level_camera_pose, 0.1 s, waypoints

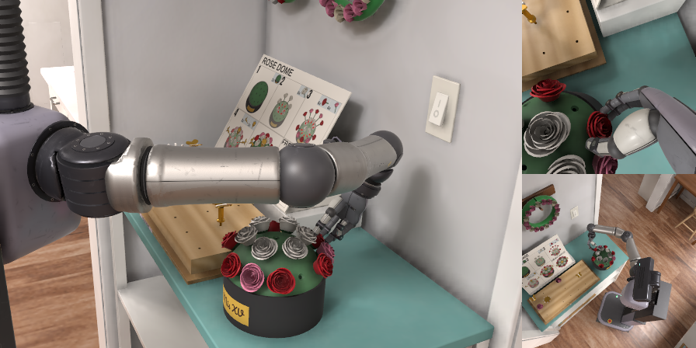R 124 543 998, -67 59 -45, 23 75 62, 36, tips 12 13 105, 20 62 105, 6 62 105, -8 36 47. Base. Camera 1503, 1 39 92, 100 -3 0
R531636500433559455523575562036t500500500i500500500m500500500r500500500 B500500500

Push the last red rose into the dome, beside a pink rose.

R531636499433560455524574563046t500494500i500505500m500505500r500499501 B500499500
